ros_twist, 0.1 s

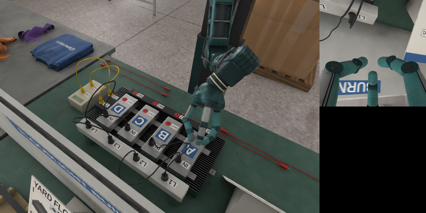R 578 205 295, 75 23 -62, 0 94 35, 23, tips 0 -20 153, 17 10 152, -17 10 152. Base. Camera 902 279 769, -57 -36 -74, -56 83 3

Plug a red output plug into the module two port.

twist: {linear: {x: -0.020, y: 0.004, z: -0.015}, angular: {x: -0.18, y: 0.10, z: 0.09}}
gripper: {position: 0.023}
thumb: {thumb_x: 0.000, thumb_y: 0.000, thumb_z: 0.000}
index: {index_x: 0.000, index_y: 0.000, index_z: 0.000}
middle: {middle_x: 0.000, middle_y: 0.000, middle_z: 0.000}
cmd_vel: {linear: {x: 0.000, y: 0.000}, angular: {z: 0.00}}
